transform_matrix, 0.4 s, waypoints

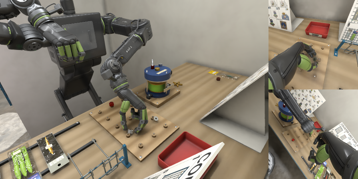R 384 -171 234, 0 0 -100, 91 42 0, 13, tips 18 27 106, 18 67 108, 6 43 74, -10 40 66, -22 39 60. L 595 -102 28, 21 -45 -87, -78 -61 13, 24, tips 15 -27 124, 24 -67 125, 7 -65 124, -10 -41 66, -22 -39 60. Base. Camera 919 -343 408, -67 55 -49, 66 75 -7
right matrix: -0.419 0.908 -0.003 0.384 0.908 0.419 0.001 -0.171 0.002 -0.003 -1.000 0.234; gripper: 0.013; thumb: 0.018 0.027 0.106; index: 0.018 0.067 0.108; middle: 0.006 0.043 0.074; ring: -0.010 0.040 0.066; little: -0.022 0.039 0.060
left matrix: 0.587 -0.781 0.213 0.595 -0.650 -0.611 -0.453 -0.102 0.484 0.127 -0.866 0.028; gripper: 0.024; thumb: 0.015 -0.027 0.124; index: 0.024 -0.067 0.125; middle: 0.007 -0.065 0.124; ring: -0.010 -0.041 0.066; little: -0.022 -0.039 0.060
base: 0.000 0.000 0.000

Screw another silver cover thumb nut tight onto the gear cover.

right matrix: -0.419 0.908 -0.004 0.385 0.908 0.419 0.000 -0.171 0.002 -0.004 -1.000 0.233; gripper: 0.014; thumb: 0.018 0.026 0.106; index: 0.017 0.068 0.108; middle: 0.006 0.044 0.074; little: -0.021 0.039 0.059
left matrix: 0.588 -0.782 0.206 0.594 -0.651 -0.609 -0.453 -0.103 0.480 0.132 -0.867 0.024; gripper: 0.018; thumb: 0.015 -0.033 0.123; index: 0.024 -0.063 0.125; middle: 0.007 -0.064 0.125
